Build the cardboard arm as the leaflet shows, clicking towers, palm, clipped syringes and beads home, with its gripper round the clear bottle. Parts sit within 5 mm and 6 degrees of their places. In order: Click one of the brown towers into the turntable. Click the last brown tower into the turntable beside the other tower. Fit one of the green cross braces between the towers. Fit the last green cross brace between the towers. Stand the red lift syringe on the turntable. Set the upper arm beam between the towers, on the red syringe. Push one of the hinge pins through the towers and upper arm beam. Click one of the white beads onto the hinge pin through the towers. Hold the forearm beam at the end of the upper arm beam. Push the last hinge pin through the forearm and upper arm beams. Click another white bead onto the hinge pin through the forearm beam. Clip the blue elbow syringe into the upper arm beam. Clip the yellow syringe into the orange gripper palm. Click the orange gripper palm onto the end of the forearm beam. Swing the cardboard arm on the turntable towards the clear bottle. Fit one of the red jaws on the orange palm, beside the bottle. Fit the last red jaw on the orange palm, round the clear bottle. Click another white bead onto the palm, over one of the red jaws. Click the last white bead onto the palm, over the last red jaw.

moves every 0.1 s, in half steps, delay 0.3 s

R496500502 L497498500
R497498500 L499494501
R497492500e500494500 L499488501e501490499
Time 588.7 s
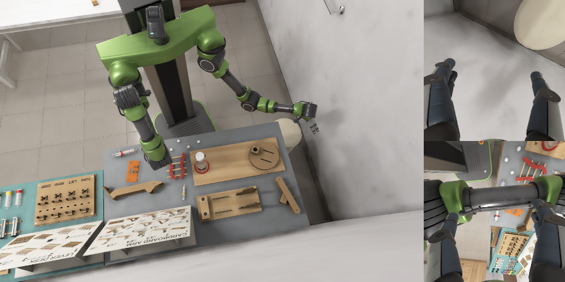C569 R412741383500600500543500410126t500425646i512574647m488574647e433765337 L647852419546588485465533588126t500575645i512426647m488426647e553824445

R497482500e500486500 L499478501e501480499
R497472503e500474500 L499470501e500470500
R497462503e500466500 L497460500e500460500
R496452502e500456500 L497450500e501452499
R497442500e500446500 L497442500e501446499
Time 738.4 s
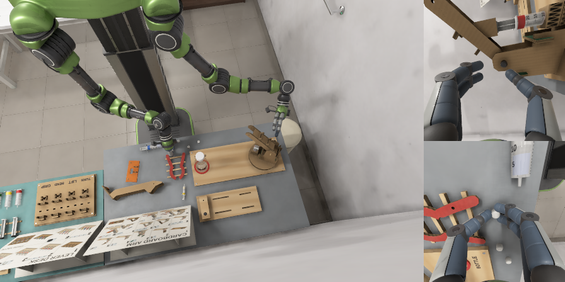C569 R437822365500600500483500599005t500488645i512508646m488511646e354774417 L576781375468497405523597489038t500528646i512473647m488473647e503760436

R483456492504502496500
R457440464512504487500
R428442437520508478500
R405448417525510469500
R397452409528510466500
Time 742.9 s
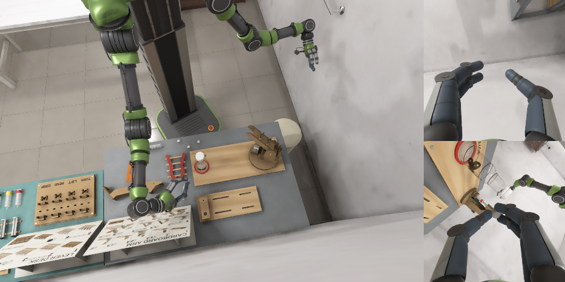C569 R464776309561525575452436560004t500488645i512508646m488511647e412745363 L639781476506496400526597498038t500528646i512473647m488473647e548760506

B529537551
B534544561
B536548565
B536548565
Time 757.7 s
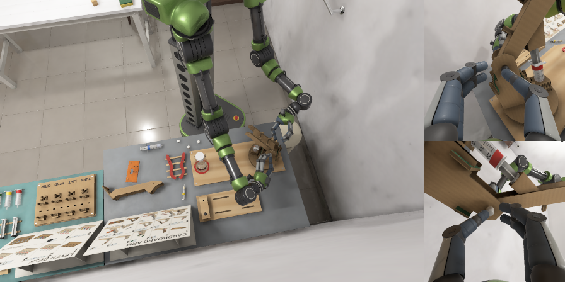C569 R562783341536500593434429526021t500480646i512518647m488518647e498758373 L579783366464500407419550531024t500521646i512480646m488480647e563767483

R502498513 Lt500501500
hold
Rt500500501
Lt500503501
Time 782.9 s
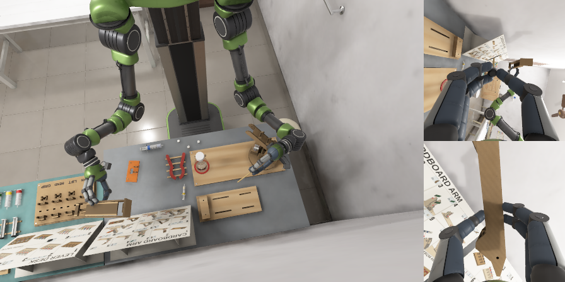C569 R388733283529492405459409495025t500478645i512520646m488519646e393768402 L537747316422528445474404488004t500511645i512489646m488492646e538766419

L499500501
hold
hold
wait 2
B499499503
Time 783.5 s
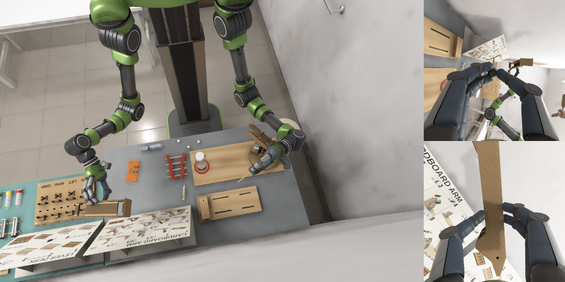C569 R388732283529492405459409495025t500478645i512520646m488519646e393768402 L537747316422528445474404487004t500511645i512489646m488492646e538766419

Lt500493497i500509496m500504498 B497495513
B493489528
B490483542
B488478553
B486474561
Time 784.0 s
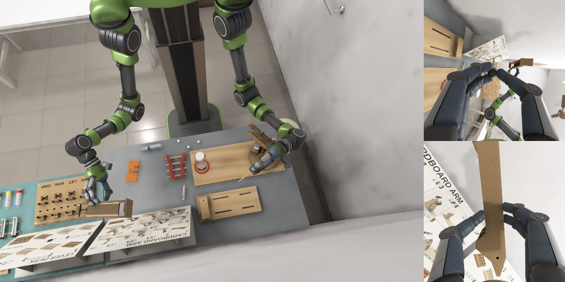C569 R391732282532492406459409494025t500478645i512520646m488519646e393768400 L540747319423528443475404487004t500511645i512489646m488492646e538766424

B484472568
B484471571
B484472571
B485473567
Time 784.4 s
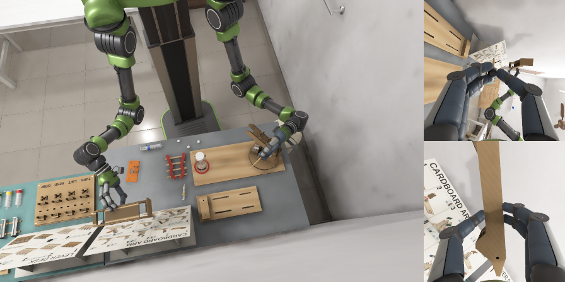C569 R412732277548492412461409487025t500478645i512520646m488519646e394768393 L552747338434528430477404483004t500511645i512489646m488491646e532766443

B487475560
B489479551
B491485539
B494490526
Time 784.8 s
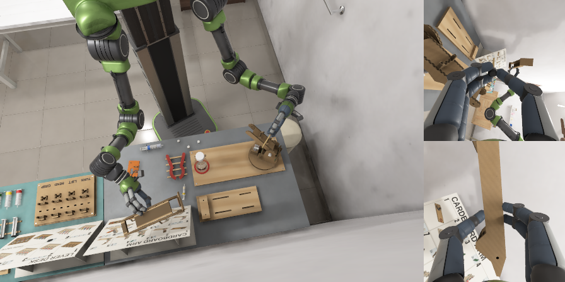C569 R438732276565492424464409479025t500478645i512520646m488519646e396768385 L562747365450528418481404478004t500511645i512489646m488491646e521766462

B497496511
hold
hold
hold
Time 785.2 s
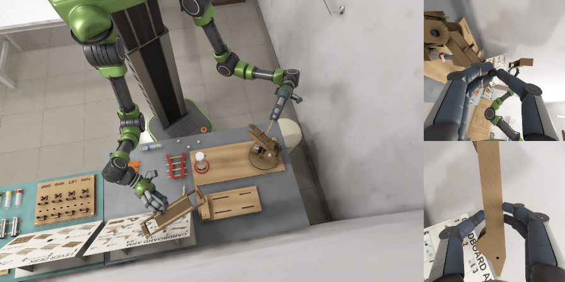C569 R451732276572492432467409475025t500478645i512520646m488519646e398768382 L565746378459528413484404476004t500511645i512489646m488491646e516766469

hold
hold
R521502530486480504500 L485512532489500506500
R545508557471462508500 L470526562479498511500
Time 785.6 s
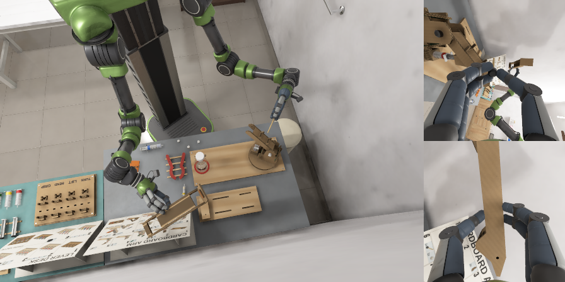C569 R452732277572492432467409475025t500478645i512520646m488519646e398768382 L566747379459528413484404476004t500511645i512489646m488491646e516766469

R565512580461448510500 L459540584472496515500
R571512589457442512500 L450544587470496516500
R572514590457440509500 L446546583470494518500
R574518588455440508500 L444546573473494518500
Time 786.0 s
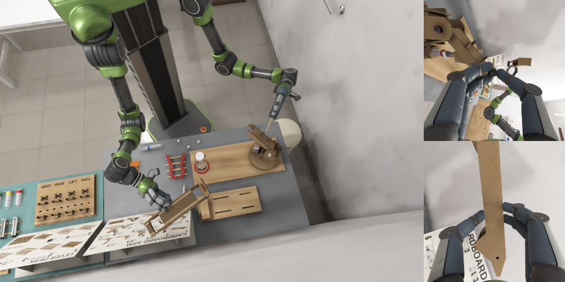C569 R456733282581488442472406480025t500478645i512520646m488519646e398769385 L563749384459521411488402483004t500511645i512489646m488491646e509770474

R572520587455442505500 L457532550481496512500
R571520589455442505500 L476516527
R568520589453442504500
R565520589453442504500
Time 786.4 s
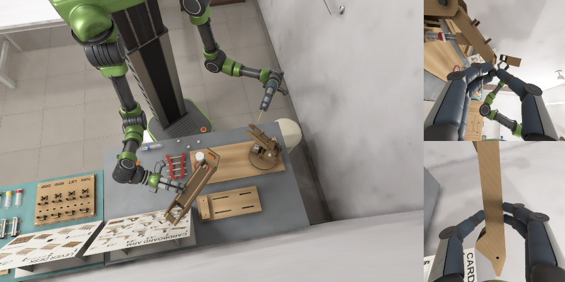C569 R469736298596482477481402498025t500478645i512520646m488519646e400769385 L554757398461501408498400499004t500511645i512489646m488491646e495774481

R562518589453442501500
R558518588453442498500
R555518588453442495500
R555520588453444495500
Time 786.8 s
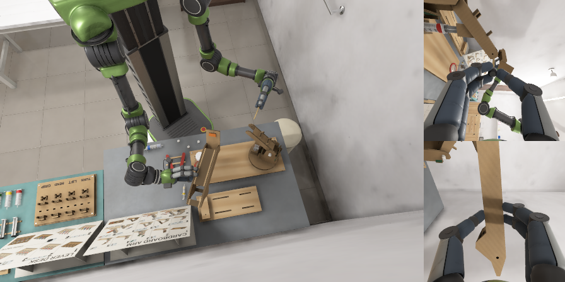C569 R481740314597484515481404518025t500478645i512520646m488519646e404768384 L552758400461498408499400502004t500511645i512489646m488491646e493774482

R554522587453444492500
R552522588454444491500t500529487i500475490
R552524588456442489500
R552526588454442488500
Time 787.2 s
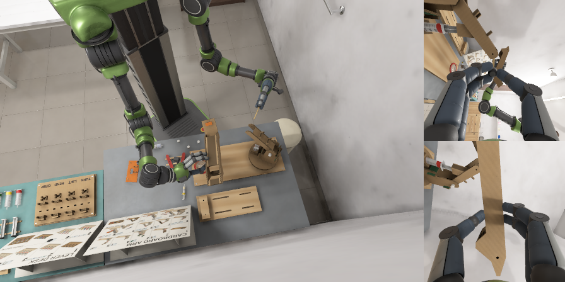C569 R491743330586491551469412536025t500478645i512520646m488519646e409767382 L552758400461498408499400502004t500511645i512489646m488491646e493774482

R553532591455442487500
R553538591457442485500 Li500510495m500503499
R554548592460442485500
R555554591461444486500
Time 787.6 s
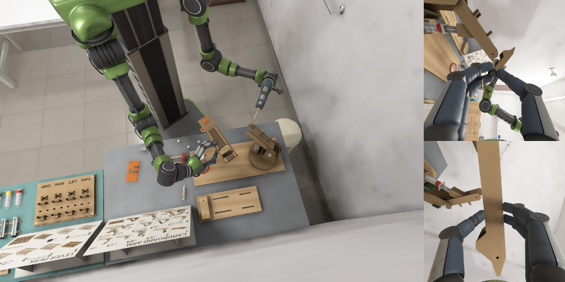C569 R499748345563503577450425544025t500478645i512520646m488519646e417764380 L552758400461498408499400502004t500511645i512489646m488491646e493774482

R554560587467450489500
R546562577473458491500
R528544552484472494500
hold
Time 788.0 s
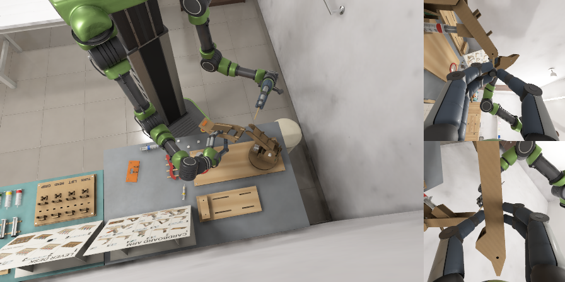C569 R508757361535519592430441539025t500478645i512520646m488519646e425762381 L552758400461498408499400502004t500511645i512489646m488491646e493774482

R500506508496496499500
hold
hold
hold
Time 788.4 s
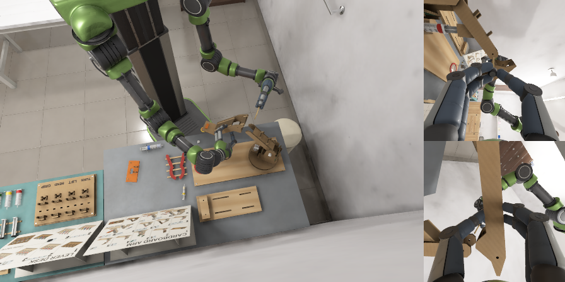C569 R513764370521527594422447532025t500478645i512520646m488519646e429761383 L552758400461498408499400502004t500511645i512489646m488491646e493774482

hold
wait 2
R496500499
hold
hold
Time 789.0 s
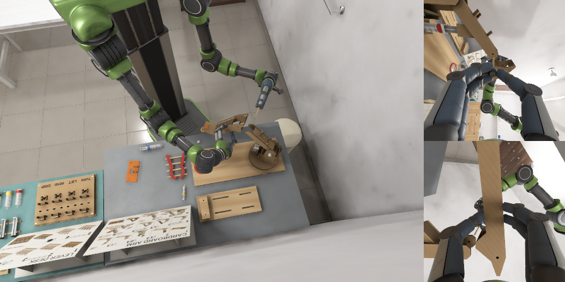C569 R513764370521528594422447533025t500478645i512520646m488519646e429761383 L552758400461498408499400502004t500511645i512489646m488491646e493774482

hold
R502500504500502500500
R507504507500504500500
R516510501
R522518493
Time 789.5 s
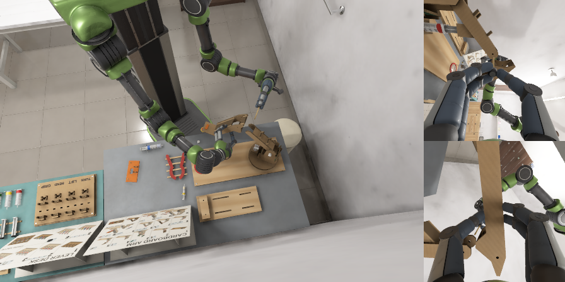C569 R513765369521528594422447533025t500478645i512520646m488519646e429762383 L552758400461498408499400502004t500511645i512489646m488491646e493774482

R526522489
R529524486
R529524486
R531526487
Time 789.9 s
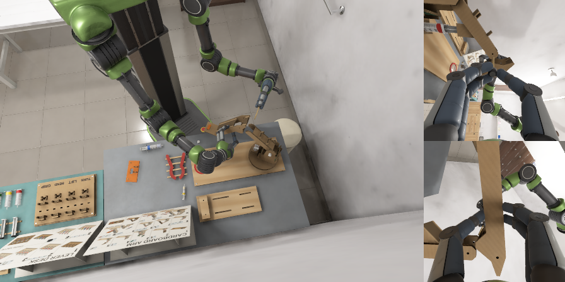C569 R516767369522527594423447534025t500478645i512520646m488519646e430761382 L552758400461498408499400502004t500511645i512489646m488491646e493774482

R531524487
R528524487
R524520489
R520516493
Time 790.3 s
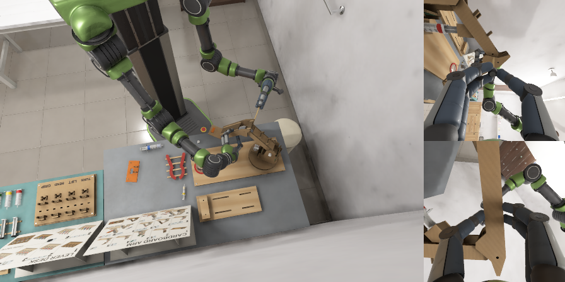C569 R522772366522527594423447534025t500478645i512520646m488519646e434758380 L552758400461498408499400502004t500511645i512489646m488491646e493774482

hold
hold
hold
hold
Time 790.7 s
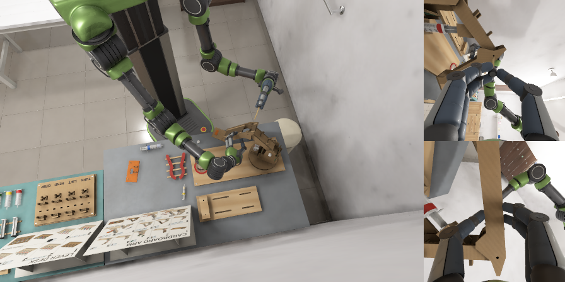C569 R526775365522527594423447534025t500478645i512520646m488519646e437755378 L552758400461498408499400502004t500511645i512489646m488491646e493774482

hold
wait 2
R499500501 L495498490501504499500
L493498480503506500500
L493498472504508498500
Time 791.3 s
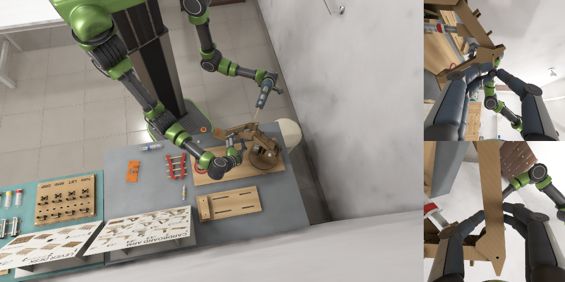C569 R526775365522528593423447534025t500478645i512520646m488519646e437755378 L552758400461498408499400502004t500511645i512489646m488491646e493774482

R500498500 L492500473
L494498483501504499500
L495498493
hold
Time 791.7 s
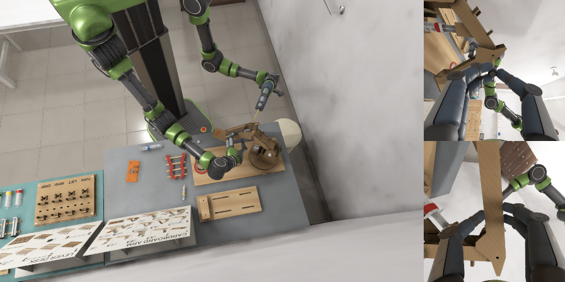C569 R526776365522528593423447534025t500478645i512520646m488519646e437755378 L552758396458500409499400500004t500511645i512489646m488491646e496773480

L497498500
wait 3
L497498497
L497500492
L494500489
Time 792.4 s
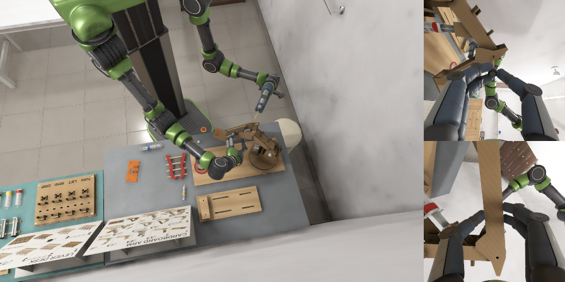C569 R527775365522528593423447534025t500478645i512520646m488519646e437755378 L551758395457500410499400500004t500511645i512489646m488491646e496773480

L492500488
Ri500476491m500476489
L496498496
hold
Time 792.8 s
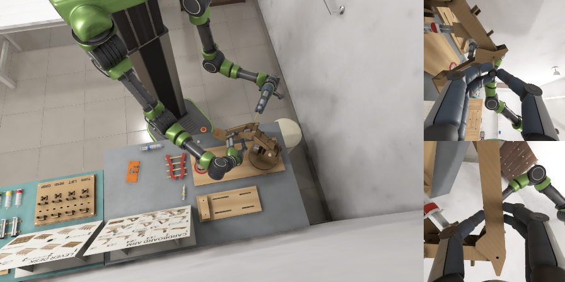C569 R527775365522528593423447534025t500478645i512520646m488519646e437755378 L551758393457500410498400500004t500511645i512489646m488491646e497773480

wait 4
L496498496
L494498492
L494498489
L491498489
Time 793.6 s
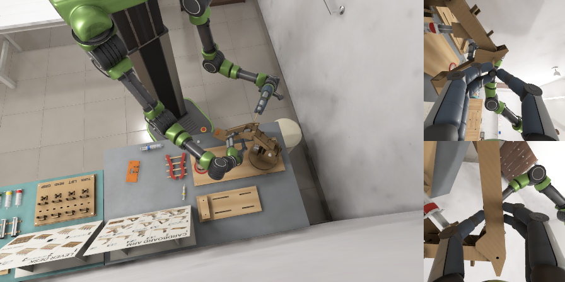C569 R527775365522528593423447534025t500478645i512520646m488519646e437755378 L551758392457500410499400500004t500511645i512489646m488491646e496773479

L494498492
hold
hold
hold
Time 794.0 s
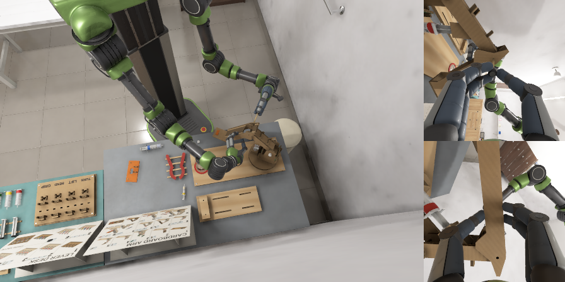C569 R527775365522528593423447534025t500478645i512520646m488519646e437755378 L550758390457500410498400500004t500511645i512489646m488491646e496773479

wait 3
L494498495
L491498489
L489498482
L488498481
L488498481
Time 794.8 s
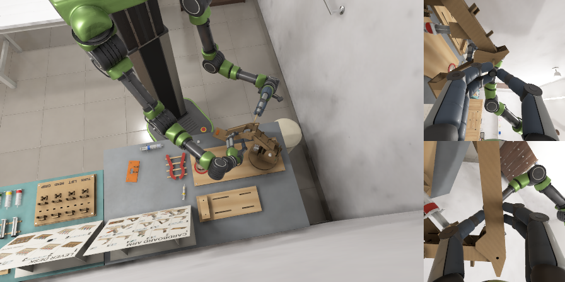C569 R527775365522528593423447534025t500478645i512520646m488519646e437755378 L549758389457500410499400500004t500511645i512489646m488491646e496773479

L489498482
L491498483
L491498486
hold
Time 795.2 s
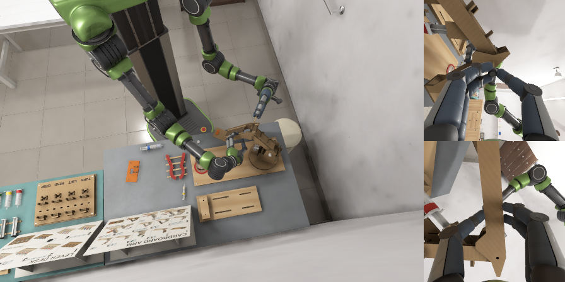C569 R527775365522528593423447534025t500478645i512520646m488519646e437755378 L548758386457500410498400500004t500511645i512489646m488491646e496773478

hold
L497498500
hold
hold
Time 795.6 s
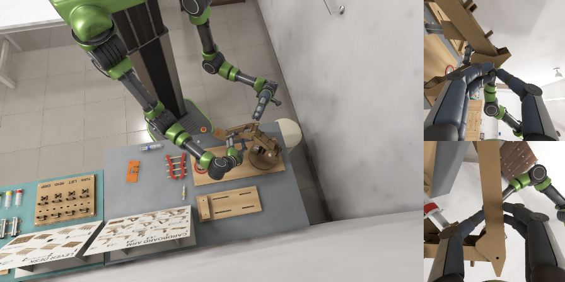C569 R527775365522528593423447534025t500478645i512520646m488519646e437755378 L547758384457500410499400500004t500511645i512489646m488491646e496773478

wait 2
L497498497
L495498493
L492498490
L492498490
L491498489
L492498490
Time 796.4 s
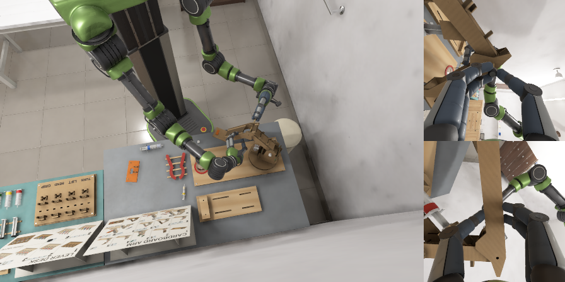C569 R527775365522528593423447534025t500478645i512520646m488519646e437755378 L547758383457500410498400500004t500511645i512489646m488491646e496773477

hold
L497500497
hold
hold
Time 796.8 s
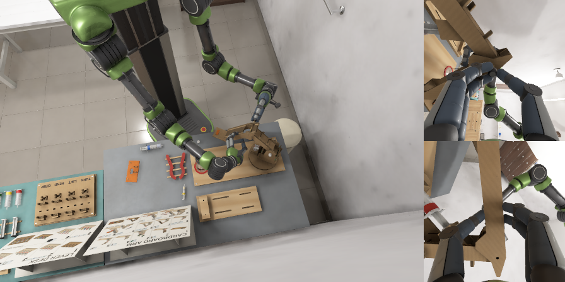C569 R527775365522528593423447534025t500478645i512520646m488519646e437755378 L546758381457500410498400500004t500512645i512489646m488491646e496773477

L497498500
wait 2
Lt500496499i500504499m500502500
Lt500501500i500501500m500501500
Lt500502500i500499500m500498500
Lt500503500i500497500m500497500
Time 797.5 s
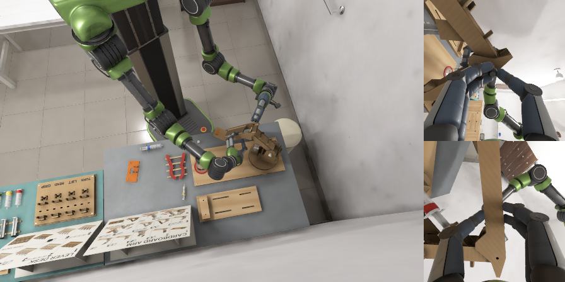C569 R526775365522528593423447534025t500478645i512521646m488519646e437755378 L546758381457500410498400500004t500512645i512489646m488491646e496773477

Lt500503500i500496500m500495500
Lt500506500i500493500m500490500
hold
hold
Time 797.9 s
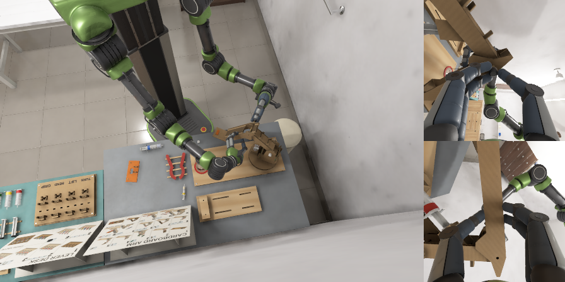C569 R527775365522528593423447534025t500478645i512520646m488519646e437755378 L546758381457500410498400500011t500515645i512486646m488489646e496773477

Lt500502500
hold
hold
hold
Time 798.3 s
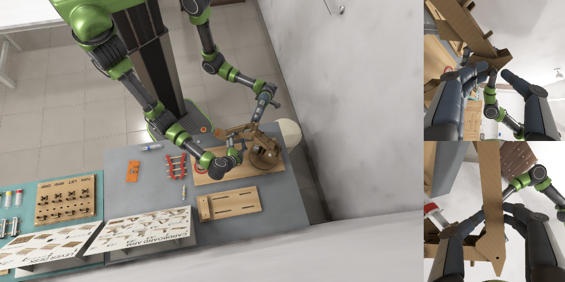C569 R527775365522528593423447534025t500478645i512520646m488519646e437755378 L546758381457500410499400500023t500521645i512480646m488480646e496773477

L500498508
L507498520
L508504527
L510512525
L505522518
L500530508
